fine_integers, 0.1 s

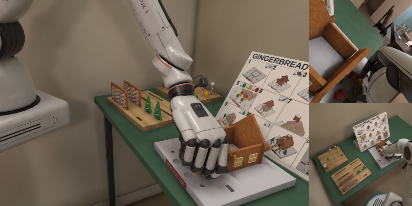R 283 -475 802, -12 2 -99, -33 -94 2, 6, tips 24 45 155, 25 84 157, 9 62 99, -14 58 88, -30 57 80. Base. Camera -171 -673 1181, 74 55 -37, 61 -80 3
28348,-47453,80173,30894,-5342,-1888,631,2385,4514,15495,2545,8386,15693,904,6162,9892,-1365,5836,8792,-3018,5678,7967,0,0,0

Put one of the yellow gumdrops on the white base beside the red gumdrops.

28341,-47446,80168,30896,-5341,-1892,1137,2385,4061,15494,2446,8938,15694,894,6164,9884,-1374,5847,8769,-2984,5683,7971,-27,1,-1
